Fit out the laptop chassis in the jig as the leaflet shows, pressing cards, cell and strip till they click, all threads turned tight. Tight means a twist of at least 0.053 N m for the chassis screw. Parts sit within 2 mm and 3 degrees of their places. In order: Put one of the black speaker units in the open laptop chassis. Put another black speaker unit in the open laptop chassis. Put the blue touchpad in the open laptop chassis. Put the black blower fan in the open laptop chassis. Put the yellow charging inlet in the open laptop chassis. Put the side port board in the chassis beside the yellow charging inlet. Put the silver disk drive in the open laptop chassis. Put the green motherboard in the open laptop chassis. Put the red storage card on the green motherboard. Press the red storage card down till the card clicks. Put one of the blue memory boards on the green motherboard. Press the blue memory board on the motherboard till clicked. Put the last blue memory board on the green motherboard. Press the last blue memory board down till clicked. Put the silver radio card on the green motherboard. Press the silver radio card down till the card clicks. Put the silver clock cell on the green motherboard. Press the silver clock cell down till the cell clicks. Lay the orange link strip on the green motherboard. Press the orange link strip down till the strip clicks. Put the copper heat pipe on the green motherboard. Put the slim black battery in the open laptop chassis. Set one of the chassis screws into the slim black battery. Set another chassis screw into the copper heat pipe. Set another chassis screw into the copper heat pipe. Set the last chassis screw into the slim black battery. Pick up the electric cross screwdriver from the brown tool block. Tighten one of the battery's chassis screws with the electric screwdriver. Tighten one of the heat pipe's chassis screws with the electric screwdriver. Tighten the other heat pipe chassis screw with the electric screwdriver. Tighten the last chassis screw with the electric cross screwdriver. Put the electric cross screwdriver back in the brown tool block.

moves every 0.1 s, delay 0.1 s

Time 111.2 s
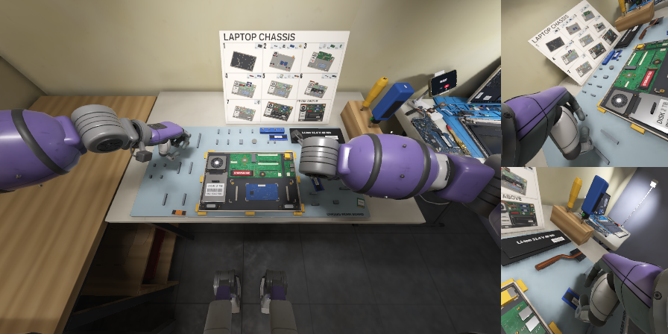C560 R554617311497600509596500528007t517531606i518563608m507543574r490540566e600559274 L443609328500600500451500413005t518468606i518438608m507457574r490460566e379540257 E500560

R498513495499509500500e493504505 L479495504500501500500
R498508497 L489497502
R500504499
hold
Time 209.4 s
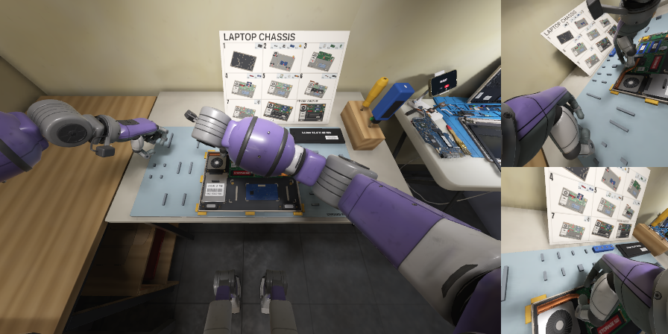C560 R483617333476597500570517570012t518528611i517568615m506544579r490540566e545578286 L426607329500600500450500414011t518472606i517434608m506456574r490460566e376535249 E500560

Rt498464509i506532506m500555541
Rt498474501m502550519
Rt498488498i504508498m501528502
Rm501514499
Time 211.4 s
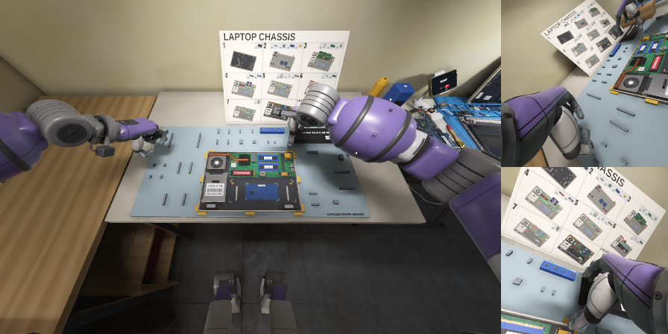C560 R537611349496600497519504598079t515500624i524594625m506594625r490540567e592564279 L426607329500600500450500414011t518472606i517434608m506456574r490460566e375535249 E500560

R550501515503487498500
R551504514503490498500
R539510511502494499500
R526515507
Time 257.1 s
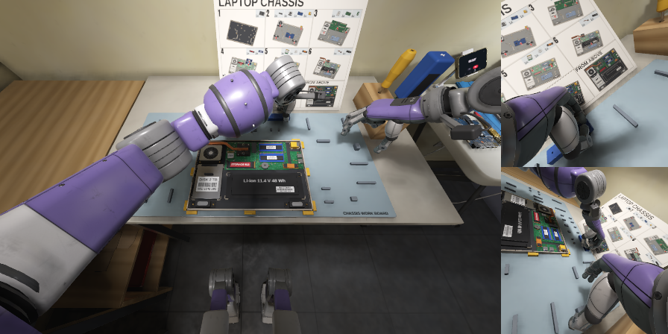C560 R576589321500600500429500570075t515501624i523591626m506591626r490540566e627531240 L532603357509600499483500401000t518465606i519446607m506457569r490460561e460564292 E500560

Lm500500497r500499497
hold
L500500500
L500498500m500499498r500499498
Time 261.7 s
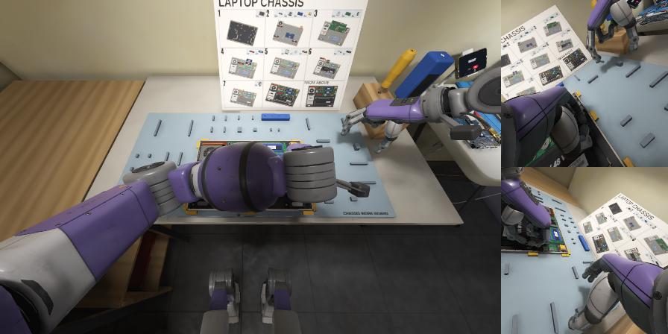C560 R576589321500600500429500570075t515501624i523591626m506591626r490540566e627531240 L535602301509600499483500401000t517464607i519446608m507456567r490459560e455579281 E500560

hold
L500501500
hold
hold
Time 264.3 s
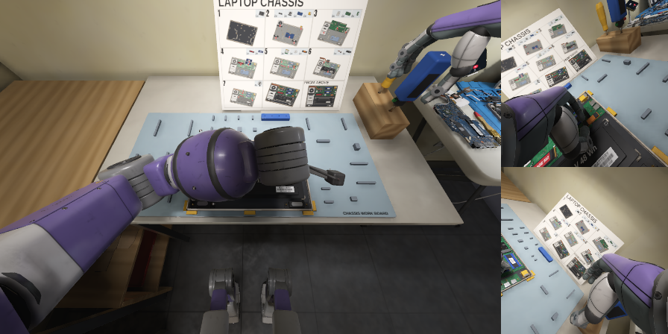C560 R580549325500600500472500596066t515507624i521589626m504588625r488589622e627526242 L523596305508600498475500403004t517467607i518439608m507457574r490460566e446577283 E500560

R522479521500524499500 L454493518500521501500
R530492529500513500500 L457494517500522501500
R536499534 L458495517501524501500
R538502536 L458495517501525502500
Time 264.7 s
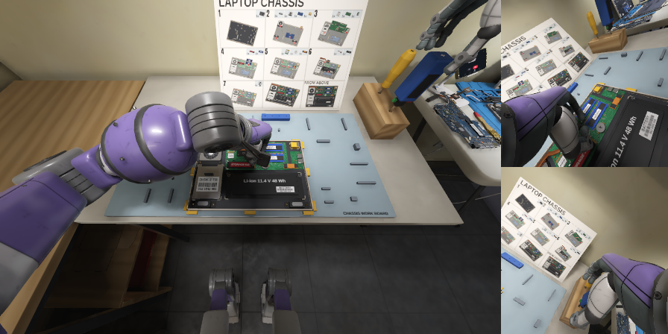C560 R590542335499600500500500600068t515506624i521589626m504588625r488589622e625524250 L505594312505600497447500415004t517467607i518439608m507457574r490460566e421569280 E500560

R534504533 L458495517501525502500
R528506527 L459495516501525501500
R520510519 L457494517501526500500
R511512510501500499500 L457494517501525500500
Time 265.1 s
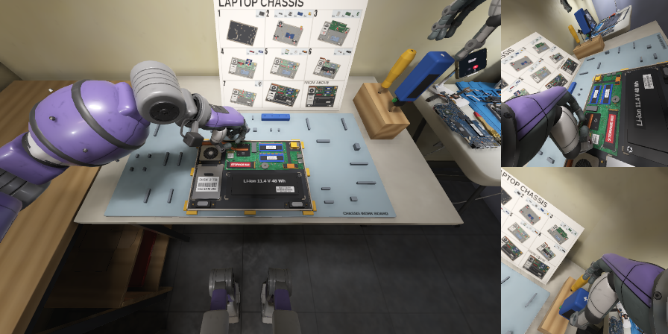C560 R603543347499600499500501600068t515506624i521589626m504588625r488589622e622525257 L487592318502600498420500439004t517467607i518439608m507457574r490460566e403559273 E500560

R504511504 L456494517501524501500
R502506501 L455494517501522501500
L455495517501519501500
L455495517501515500500
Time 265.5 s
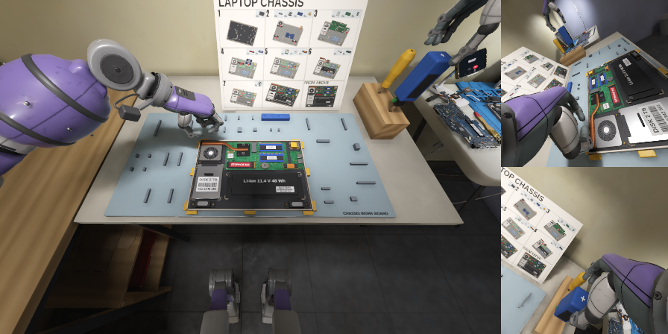C560 R605547349500600500500500600068t515506624i521589626m504588625r488589622e621527258 L469589326500600499405500469004t517467607i518439608m507457574r490460566e395552268 E500560

L458495516501511500500
L466495513501506501500
L478497509500503501500
L490499504
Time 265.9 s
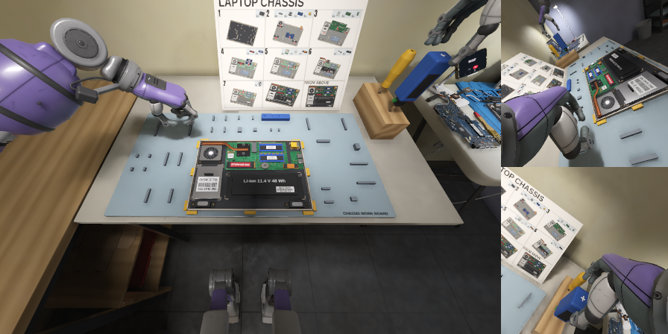C560 R605547349500600500500500600068t515506624i521589626m504588625r488589622e622527258 L453587332500600501402500482004t517467607i518439608m507457574r490460566e393550267 E500560

hold
hold
R500506500t500503500i500497500m500497500r500497500
R500513500t500505500i500496500m500495500r500495500
R500520499i500496500m500495500
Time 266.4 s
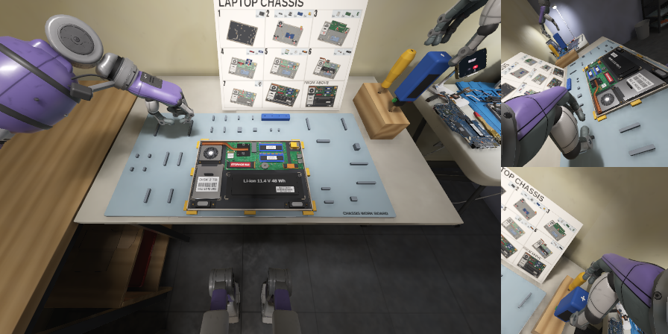C560 R605547349500600500500500600067t515506624i521588626m504588625r488588622e622527257 L451587332500600500402500482004t517467607i518439608m507457574r490460566e393549267 E500560

R501523499t500501500i500499500m500499500r500496500
R501525499t500506500i500496500m500498500
R500525500t500501500i500498500m500499500
R500520500t500506500i500497500m500498500
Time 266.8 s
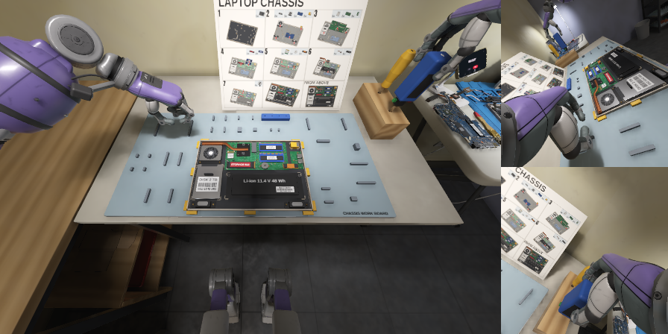C560 R606557349500600500500500600059t515510624i521584626m504584625r488583622e623529255 L451587332500600500402500482004t517467607i518439608m507457574r490460566e393549267 E500560

R501515500t500499500i500499500
hold
R500502500
hold
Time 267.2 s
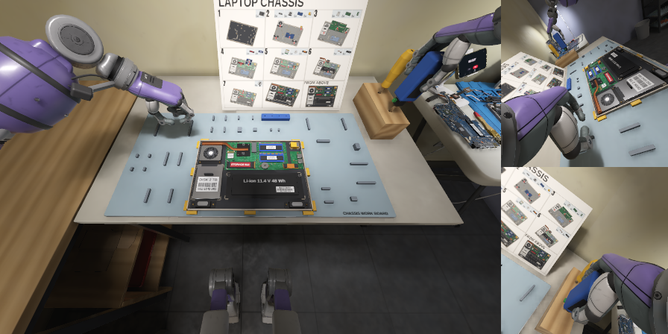C560 R606563349500600500500500600054t515513624i521582626m504582625r488583622e623531253 L451587332500600500402500482004t517467607i518439608m507457574r490460566e393549267 E500560

Rm500501500
Rt500503500i500497500m500497500r500497500
Rt500505500i500495500m500495500r500495500
Ri500495500
Rt500504500i500495500m500495500r500495500
Rt500504500i500495500m500495500r500495500
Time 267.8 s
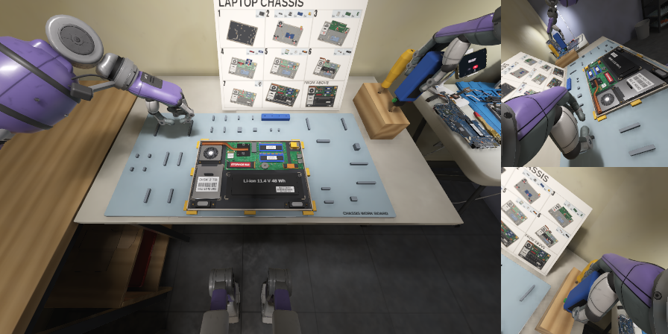C560 R606563349500600500500500600047t515516624i521578626m504578625r488579622e623531253 L451587332500600500402500482004t517467607i518439608m507457574r490460566e393549267 E500560

Rt500504500i500494500m500495500r500495500
Rt500504500i500495500m500495500r500495500
Rt500499500i500499500m500498500r500495500
Rt501515497i500492498m500496499r500495500
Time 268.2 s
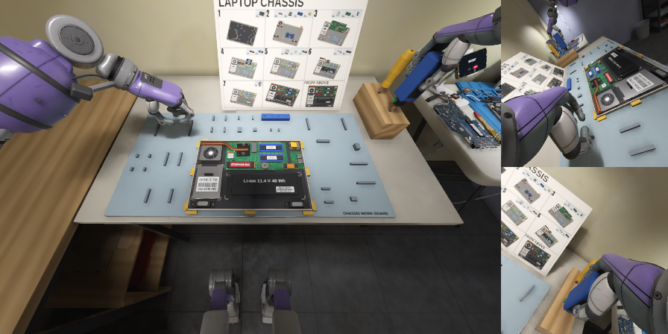C560 R606563349500600500500500600040t515518625i521573626m504573626r488573622e623531253 L451587332500600500402500482004t517467607i518439608m507457574r490460566e393549267 E500560

Rt503531491i499483495m500492497
Rt504543484i499477493m500489496r500494498
Rm500489496r500493498
R500500500t504542484i500475492m500487496
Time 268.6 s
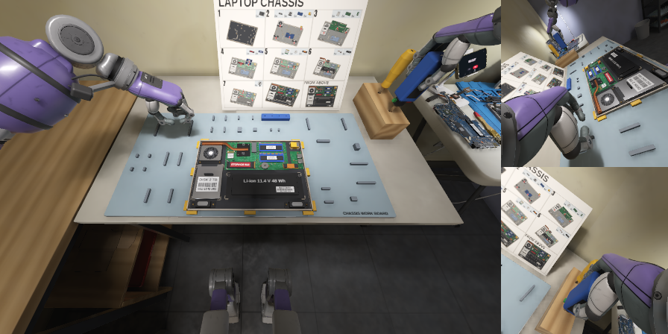C560 R606563349500600500500500600036t516520624i520571625m504572625r488570622e623531253 L451587332500600500402500482004t517467607i518439608m507457574r490460566e393549267 E500560

Rr501494499
Rt503541484
R500499500
R500494500
R500487500
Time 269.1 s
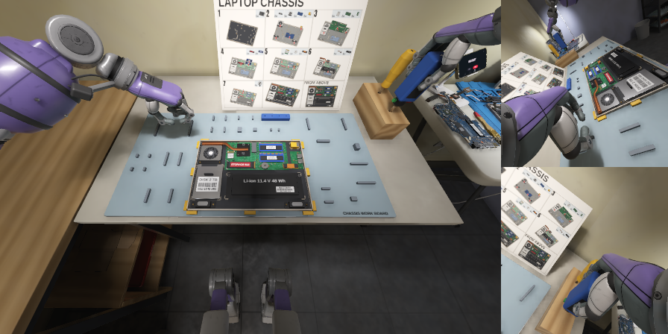C560 R606563349500600500500500600036t516521624i521571625m504571625r488570622e623531254 L451587332500600500402500482004t517467607i518439608m507457574r490460566e393549267 E500560

R500478500e499492504
R500473500
R500471500
R499471500
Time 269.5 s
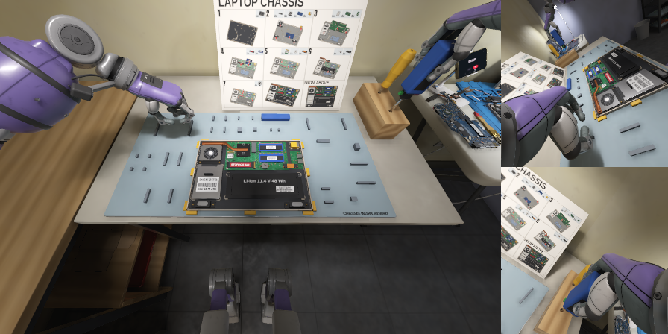C560 R606556349500600500500500600036t516520624i521571625m504571625r488570622e623529255 L451587332500600500402500482004t517467607i518439608m507457574r490460566e393549267 E500560

R499473500
R498477499
R491483494
R482489488
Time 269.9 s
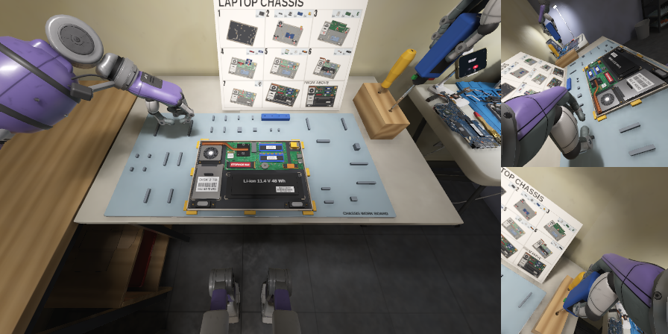C560 R605545349500600500500500600036t516520624i521571625m504571625r488570622e621526257 L451587332500600500402500482004t517467607i518439608m507457574r490460566e393549267 E500560

R472492480t501542483r500494498
R464491475
R458492471499497500500
R455494470499494500500e504495492
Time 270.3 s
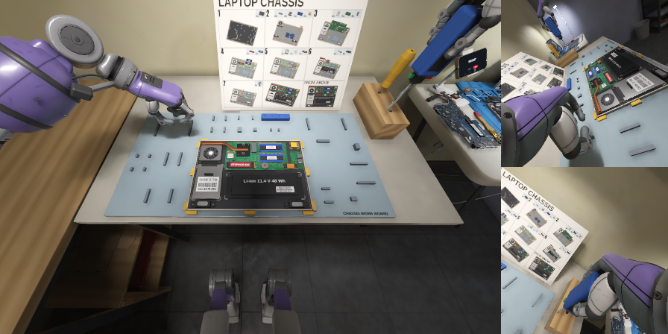C560 R595541341500600500500500600036t515520624i521571625m504571625r487570622e623525255 L451587332500600500402500482004t517467607i518439608m507457574r490460566e393549267 E500560

R455496469500490500500 Le499497500
R458497471500486501500
R459499472499482501500
R460502473499479500500
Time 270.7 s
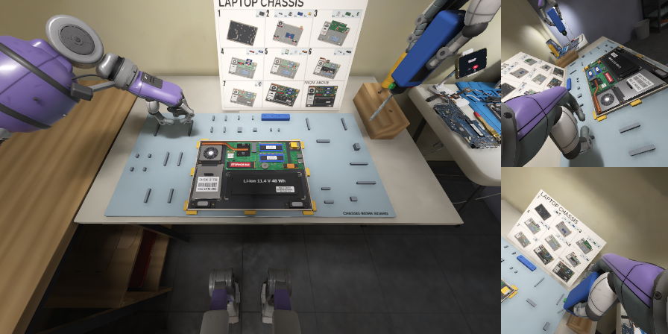C560 R577540329500600501487499599036t515520624i521571625m504571625r487570622e624524252 L451587332500600500402500482004t517467607i518439608m507457574r490460566e393549267 E500560

R461502474499477500500
R463503475499476501500
R464505475500475501500
R464507476500474501500
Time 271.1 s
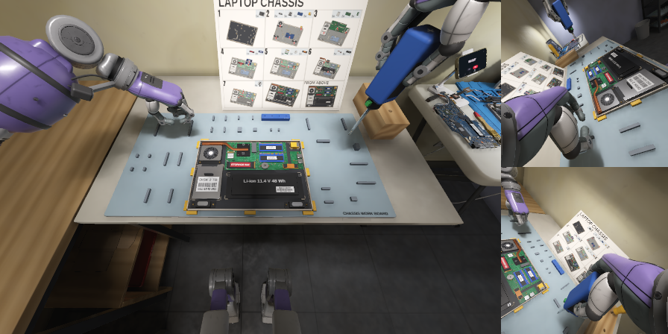C560 R561541318501600500457500590036t515520624i521571625m504571625r487570622e624524252 L451587332500600500402500482004t517467607i518439608m507457574r490460566e393549267 E500560

R465508476499473500500
R466509477499473500500
R468512478500474501500
R467515478500474501500
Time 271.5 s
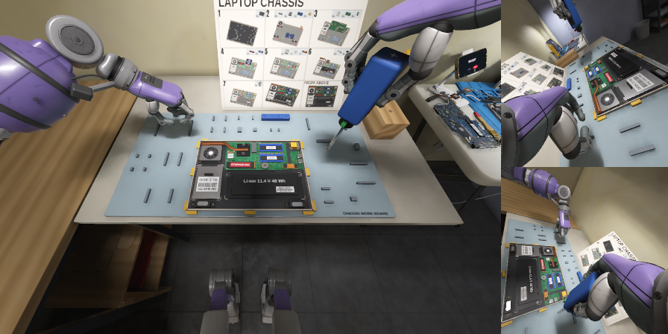C560 R547545308501600500427501568036t515520624i521571625m504571625r487570622e622526256 L451587332500600500402500482004t517467607i518439608m507457574r490460566e393549267 E500560

R472519482499480501500
R479522486499487500500
R487521491500493500500
R495516496
